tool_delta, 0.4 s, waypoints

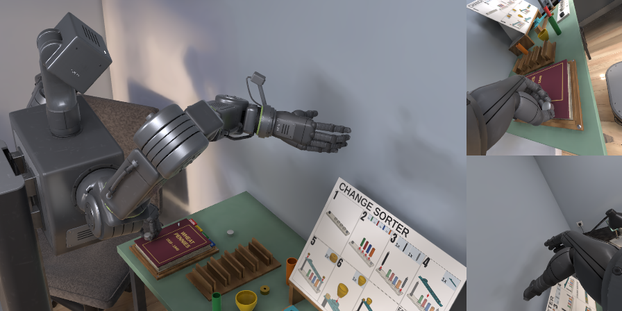R 177 813 1318, 81 27 52, 55 -5 -83, 81, tips 13 -10 103, 18 89 104, 3 90 105, -11 90 102, -24 88 86. L -269 1420 1710, 1 100 1, -93 0 37, 12, tips 14 -27 104, 19 -51 105, 6 -52 104, -8 -36 47, -18 -35 43. Base. Camera 2208, -1 56 83, 100 2 0

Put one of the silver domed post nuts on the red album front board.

R500500500 L501500500500501610488t501483494i499508497m500508497r500500500l500500500 B500500500
